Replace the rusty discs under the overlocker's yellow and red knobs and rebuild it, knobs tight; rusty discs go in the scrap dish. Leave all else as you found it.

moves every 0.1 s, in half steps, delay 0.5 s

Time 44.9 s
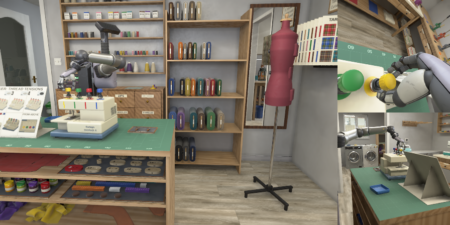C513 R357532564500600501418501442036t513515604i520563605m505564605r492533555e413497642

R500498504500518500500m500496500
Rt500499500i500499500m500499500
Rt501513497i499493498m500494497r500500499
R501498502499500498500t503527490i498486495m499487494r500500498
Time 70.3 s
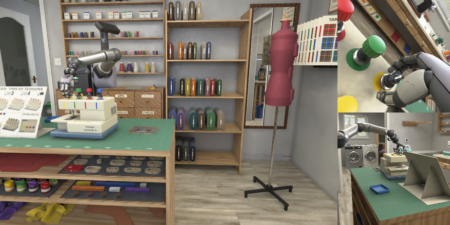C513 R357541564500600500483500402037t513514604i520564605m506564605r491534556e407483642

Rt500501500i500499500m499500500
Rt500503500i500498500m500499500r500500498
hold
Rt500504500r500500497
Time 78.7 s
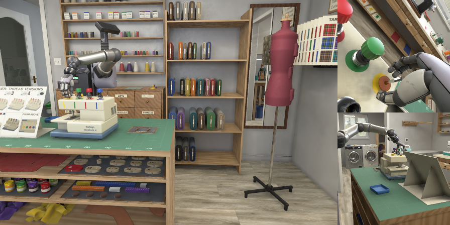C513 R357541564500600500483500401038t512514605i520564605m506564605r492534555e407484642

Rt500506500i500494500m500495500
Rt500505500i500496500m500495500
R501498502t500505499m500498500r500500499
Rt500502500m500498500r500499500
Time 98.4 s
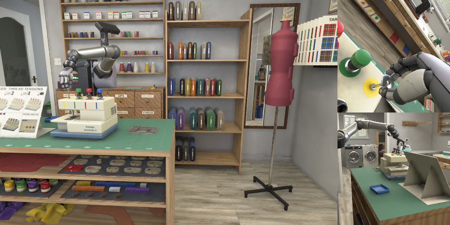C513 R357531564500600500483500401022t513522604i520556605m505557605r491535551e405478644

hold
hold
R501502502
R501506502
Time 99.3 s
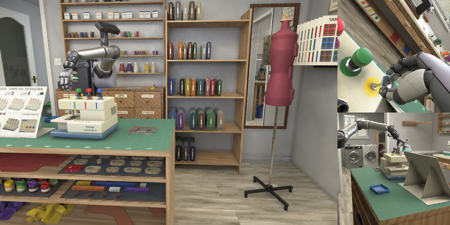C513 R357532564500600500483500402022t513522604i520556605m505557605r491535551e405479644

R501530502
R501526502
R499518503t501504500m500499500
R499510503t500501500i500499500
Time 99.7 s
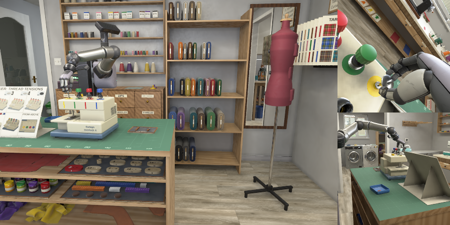C513 R357536564500600500483500402022t513522604i520556605m505557605r491535551e405479644

Rt500499500i500501500m500501500
Rt500498500i500502500m500502500
Rt500497500i500504500m500504500
Rt500496500i500505500m500505500
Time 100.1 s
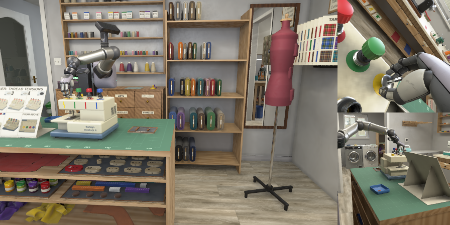C513 R357541564500600500483500402022t513522604i520556605m505557605r491535551e405480643

Rt500495500i500506500m500505500r500500502
Rr500499503
Rm500502500r500499503
Rr500500502
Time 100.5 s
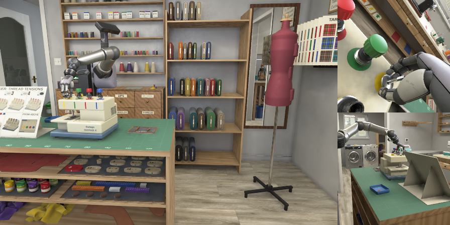C513 R357542564500600500483500402026t513520604i520558606m505558605r491535551e404480643

Rt500499500r500500502
hold
hold
R501488502
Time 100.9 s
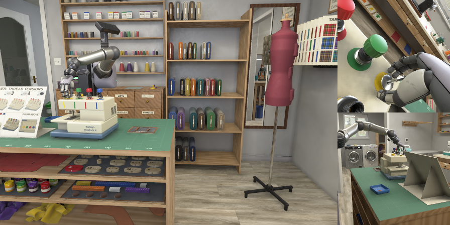C513 R357542564500600500483500402036t513515604i520564606m505564605r492534553e404480643

R501476502
R501454502e505498506
R502436504
R501426506
R505426509
R514438522
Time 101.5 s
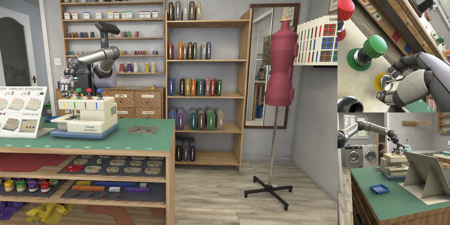C513 R357541564500600500483500401038t513514604i520565606m505564605r492534556e404480643

R523454535
R535474554e543490543
R542488564
R542500564
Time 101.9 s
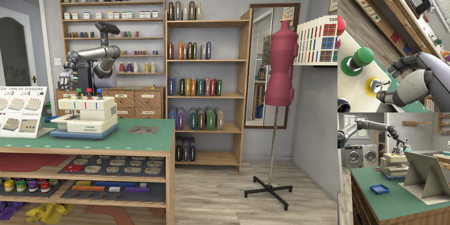C513 R357531564500600500483500402038t513514604i520565606m505564605r492534556e405479644

R536510556
R525520539
R514528522
R506526511
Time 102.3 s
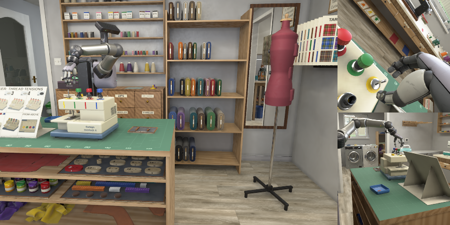C513 R361524570500600500483500402038t513514604i520565606m505565605r492534556e409476649

R503522505
hold
R499504503498500501500
hold
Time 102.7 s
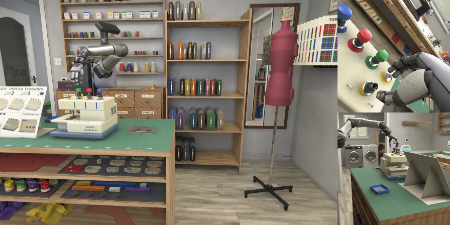C513 R367526578500600500483500402038t513514604i520565606m505565605r492534556e416475657

hold
hold
R501506502
R502516504e502510495
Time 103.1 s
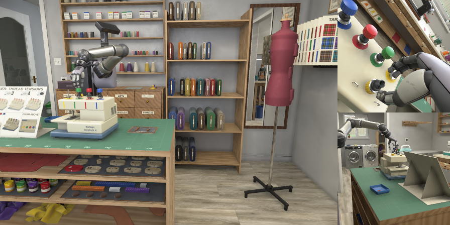C513 R367530579500600500483500402038t513514604i520565606m505565605r492534556e417475658

R502530504e503514492
R502540504e505516493
R499540503
R499534503
R499524503
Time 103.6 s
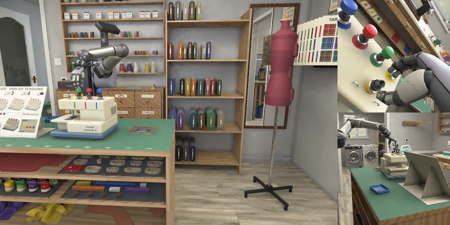C513 R367530579500600500483500401038t513514604i520565606m505565605r492534556e417475658

R501514502
R501506502
hold
hold
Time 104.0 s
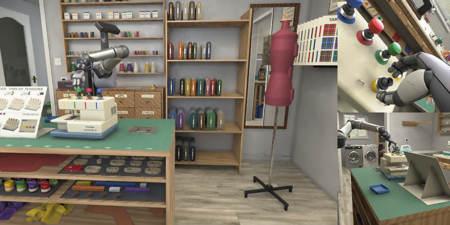C513 R368536579500600500483500402038t513514604i520565606m505565605r492534556e418478657

Rt500504500i500495500m500495500
Rt500505500i500494500
Rt500505500i500494500m500495500
Rt500504500i500496500m500496500
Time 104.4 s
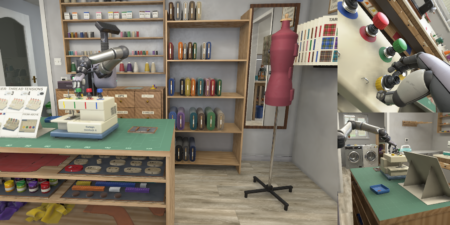C513 R368539579500600500483500402038t513514604i520565606m505565605r492534556e417478656

Rt500501500m500499500
Rt500504499i500497499m500497499r500500498
Rt500501500i500498500m500499500r501500500
R499496503t500504499i500497499m500498499r500500499
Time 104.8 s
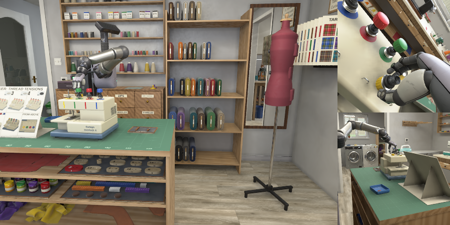C513 R368539579500600500483500402030t513518604i520560606m505560605r492534556e417478656

R499492503r500500498
R499488503m500498499
R501484502m500498500r500500498
Rr500501498
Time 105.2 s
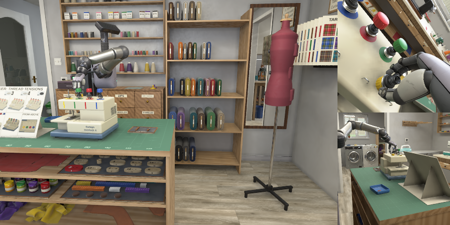C513 R368539579500600500483500402023t513521604i520556605m505557605r492534555e417478656

hold
R499496503
hold
hold
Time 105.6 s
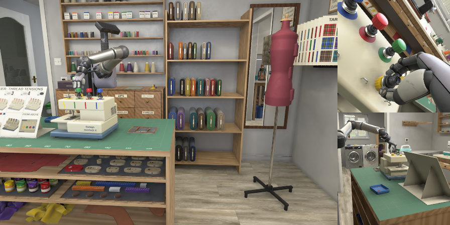C513 R367538579500600500483500402022t513521604i520555605m505557605r492534553e417478656

hold
R501490502
R501482502
R501466502
R499454503
R499446503
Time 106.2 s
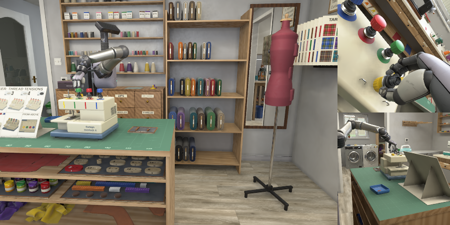C513 R367537579500600500483500402022t513521604i520555605m505556605r492535551e417478657

R497446499e496494502
R489452488
R479464473
R467478454
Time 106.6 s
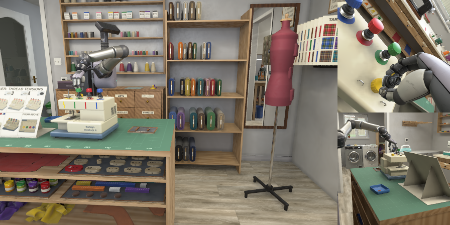C513 R368534579500600500483500402022t513521604i520555605m505556605r492535551e417477657

R457490439
R454500438
R458508445
R472518463e468518460
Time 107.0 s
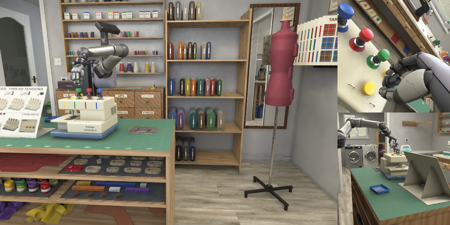C513 R367526578500600500483500402022t513521604i520555605m505556605r492535551e417475658

R484526479
R494526492
R497522499
hold
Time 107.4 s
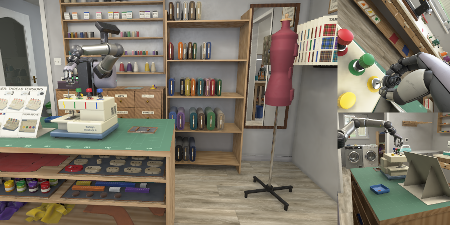C513 R360524568500600500483500402022t513521604i520555605m505556605r492535551e409475650

R501506502
hold
hold
hold
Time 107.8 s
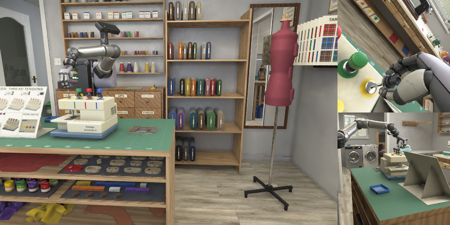C513 R357528564500600500483500401022t513521604i520555605m505556605r492535551e405478645

R502500504
R502502504
R502502504
R502502504
R501502502
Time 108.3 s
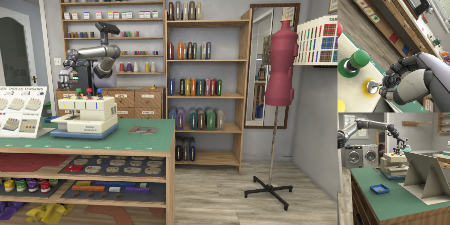C513 R357530564500600500483500402022t513521604i520555605m505556605r492535551e405478645

R501502502
R501502502
R499504503
R499504503
R499504503
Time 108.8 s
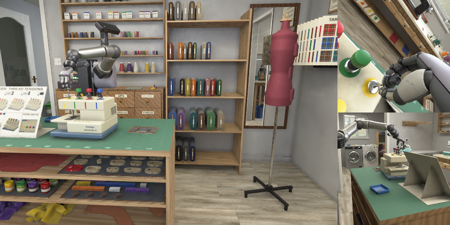C513 R357530564500600500483500402022t513521604i520555605m505556605r492535551e405478645

hold
hold
hold
R502500504
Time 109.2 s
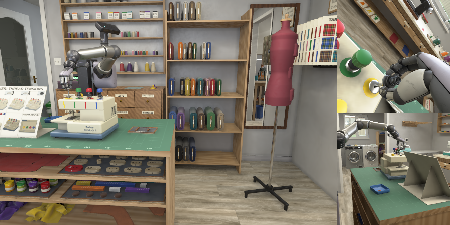C513 R357531564500600500483500402022t513521604i520555605m505556605r492535551e405478645

R501504502
R501510502
R501516502
R501522502
R501526502
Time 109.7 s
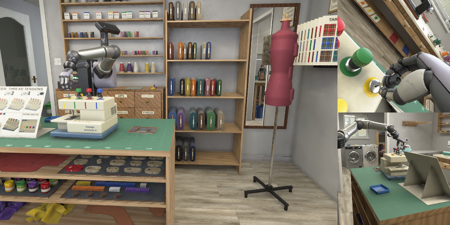C513 R357532564500600500483500402022t513521604i520555605m505556605r492535551e405478645

R500528504
R499528503
R499522503
R501516502t501502500m500498499
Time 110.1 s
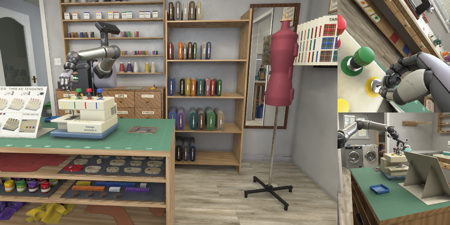C513 R357534564500600500483500401022t513521604i520555605m505556605r492535551e405479644

Rt500501500i500499500m500499500
Rt500499500i500501500m500501500
Rt500498500i500503500m500503500
Rt500497500i500504500m500504500
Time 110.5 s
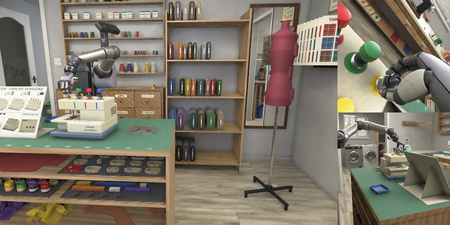C513 R357538564500600500483500402022t513521604i520555605m505556605r492535551e405479644

Rt500495500i500506500m500507500
Ri500506500r500499502
Rt500497500r500499503
Ri500503500r500499503
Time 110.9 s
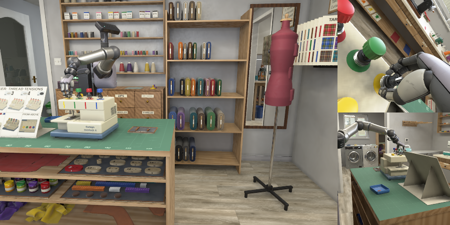C513 R357541564500600500483500402023t513520604i520555605m505557605r492535551e405480643

Rt500499500r500500502
hold
Rr500500501
hold
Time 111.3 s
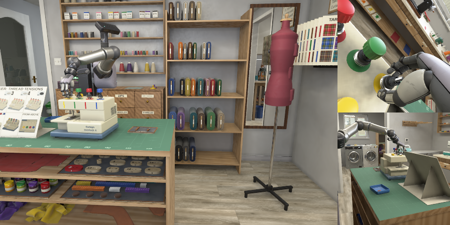C513 R357541564500600500483500402034t513516604i520562605m505563605r492534552e405480643

hold
R499488503
R499474503e503502501
R501450502
R502432504
R505424509
R510428520
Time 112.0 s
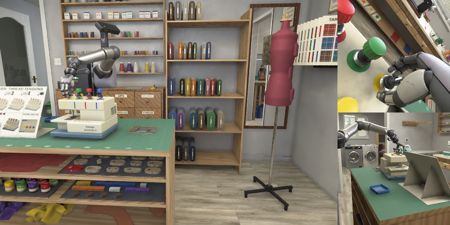C513 R357541564500600500483500402037t513515604i520565605m505564605r492534555e405480643

R523446535
R534466552e540488542
R543486565e550494553
R545500569e551498555
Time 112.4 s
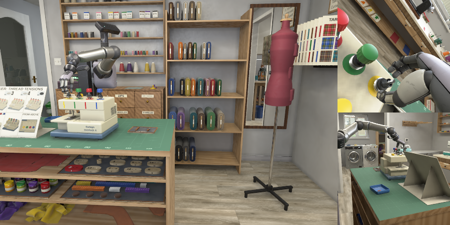C513 R357534564500600500483500402037t513515604i520565605m505564605r492534555e405479644

R537520558
R523536540
R511542521
R505536509
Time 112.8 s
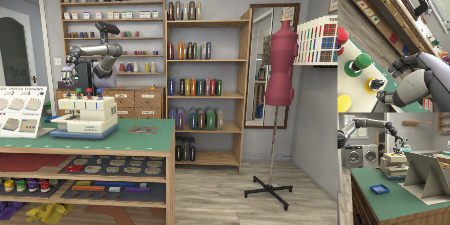C513 R360525568500600499483500402037t513515604i520565605m505564605r492534555e409475650

R502522504
R502510504
hold
hold
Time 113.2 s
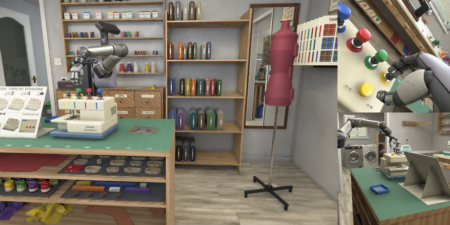C513 R367527578500600499483499402037t513515604i520565605m505564605r492534555e416475658

hold
R499506503
R499516503
R499530503
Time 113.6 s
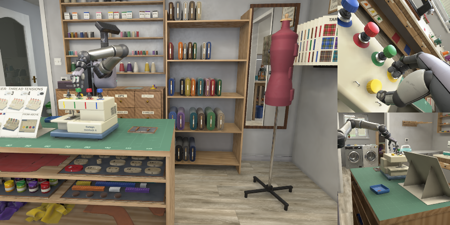C513 R367532579500600500483500402037t513515604i520565605m505564605r492534555e417476658

R501542502e501514488
R501542502e502518487
R499538503
R499526503
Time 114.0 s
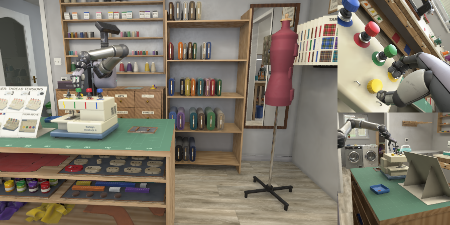C513 R367532579500600500483500402037t513515604i520565605m505564605r492534555e417476658

R499516503
hold
hold
R501500502
